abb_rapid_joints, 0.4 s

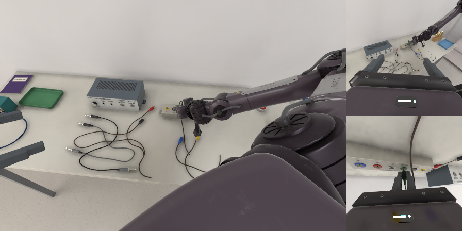R joints 34 84 -78 116 -1 -44 103, 474 -399 859, 69 -23 -69, 33 95 1, 12. L joints 42 56 -26 116 -63 22 -117, 466 75 1145, 14 -90 -41, -99 -15 1, 110. Torso joints 761. Camera 110 -46 1464, 47 -38 -80, -63 -78 0
T_ROB_R: MoveAbsJ [33.8,84.4,-77.9,115.8,-0.8,-44.5,103.1], vmax, fine, tool0;
T_ROB_R: g_MoveTo 11.8;
T_ROB_L: MoveAbsJ [41.6,55.9,-26.0,115.7,-63.2,22.3,-117.4], vmax, fine, tool0;
T_ROB_L: g_MoveTo 110.0;
Set_torso [761.0];

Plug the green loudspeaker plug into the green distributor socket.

T_ROB_R: MoveAbsJ [32.8,87.3,-78.8,113.9,1.4,-31.7,94.1], vmax, fine, tool0;
T_ROB_R: g_MoveTo 6.7;
T_ROB_L: MoveAbsJ [41.8,55.8,-26.0,115.7,-63.3,22.2,-117.4], vmax, fine, tool0;
